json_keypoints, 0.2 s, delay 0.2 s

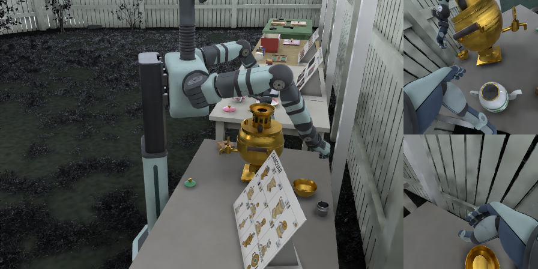R 587 -201 860, 7 66 -74, 92 -33 -21, 23, tips 13 21 104, 17 57 105, 3 57 105, -10 58 102. L 462 176 827, -32 -11 -94, -23 97 -4, 81, tips 13 28 92, 18 -106 93, 3 -107 94, -10 -107 91. Base. Camera -128 -1478 1611, 15 89 -44, 99 -16 0
{"right": {"points": [579.2, -280.3, 948.9, 567.5, -193.6, 864.0, 607.3, -207.7, 855.1], "thumb": [13.1, 21.4, 104.4], "index": [17.2, 57.2, 105.2], "middle": [3.1, 57.2, 105.1], "ring": [-10.4, 57.6, 102.3]}, "left": {"points": [499.7, 189.6, 940.0, 450.3, 224.9, 824.9, 473.5, 127.0, 828.9], "thumb": [12.8, 27.9, 92.3], "index": [17.8, -106.2, 92.7], "middle": [3.4, -106.9, 94.3], "ring": [-10.5, -107.0, 91.1]}, "base": [0.0, 0.0, 0.000]}

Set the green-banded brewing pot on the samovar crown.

{"right": {"points": [579.1, -280.8, 948.8, 567.5, -194.0, 864.0, 607.1, -208.0, 855.1], "thumb": [13.7, 21.6, 104.3], "middle": [3.1, 57.3, 105.2], "ring": [-10.4, 57.7, 102.4]}, "left": {"points": [471.3, 153.2, 904.6, 440.6, 200.7, 787.4, 451.0, 100.6, 787.4], "thumb": [12.8, 28.2, 92.1], "index": [17.8, -106.3, 92.6], "middle": [3.4, -107.2, 94.5], "ring": [-10.6, -107.3, 90.9]}, "base": [-0.1, 0.1, 0.000]}
